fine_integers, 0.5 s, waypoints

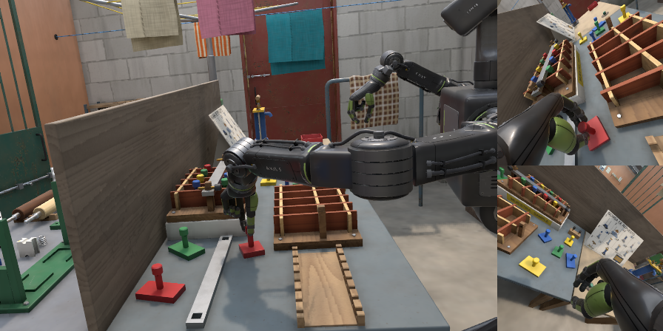R 302 -452 214, 0 0 -100, 100 0 0, 15, tips 15 32 124, 24 62 126, 6 62 126, -10 40 66, -22 39 60. L 569 185 65, 0 0 -100, -46 89 0, 15, tips 15 -30 124, 24 -60 126, 6 -59 125, -10 -40 65, -21 -39 59. Base. Camera 304 1047 436, 27 -93 -24, -96 -26 -9
30202,-45150,21399,-22201,-22188,-4,1508,1516,3183,12435,2364,6212,12562,598,6169,12559,-1004,4047,6619,-2164,3938,5951,56906,18490,6482,7374,-30518,4,1520,1497,-2952,12410,2401,-6009,12563,603,-5936,12491,-978,-4031,6493,-2101,-3878,5888,0,0,0

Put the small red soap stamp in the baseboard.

30226,-45129,21400,-22201,-22189,1,1521,1514,3166,12437,2370,6231,12567,595,6173,12564,-1014,4080,6627,-2143,3944,5950,56901,18321,9832,7497,-30473,-12,20,1582,-4055,12144,2318,-5296,12393,600,-5550,12384,-968,-4020,5911,-2000,-3981,5460,1,-3,1
